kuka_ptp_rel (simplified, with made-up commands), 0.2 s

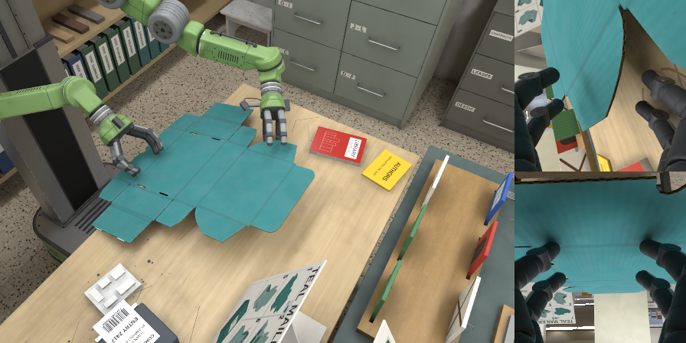R joints -46 -48 52 89 -24 -68 -13, 441 -35 20, 80 0 -60, 1 100 1, 78, tips 18 -47 147, 18 47 146, -18 47 147, -18 -47 147. L joints 16 38 9 34 89 -81 -66, 741 162 64, 52 -74 -43, -25 35 -90, 80, tips 18 48 147, 18 -48 146, -18 -48 147, -18 48 147. Torso joints 745. Base. Camera 1109 -557 934, -32 55 -77, 85 52 1

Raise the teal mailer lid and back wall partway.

R: PTP_REL {A1 1.58, A2 -0.04, A3 2.57, A4 -0.23, A5 5.46, A6 -3.22, A7 -3.87}
R: GRIP(78.4)
L: PTP_REL {A1 -1.61, A2 -0.92, A3 0.38, A4 0.78, A5 -0.16, A6 0.34, A7 0.34}
L: GRIP(66.1)
L: SET_thumb({thumb_x -0.6, thumb_y -9.3, thumb_z 0.7})
L: SET_index({index_x 0.0, index_y 9.1, index_z 0.1})
L: SET_middle({middle_x 0.0, middle_y 8.1, middle_z -0.2})
L: SET_ring({ring_x 0.0, ring_y -8.7, ring_z 0.0})
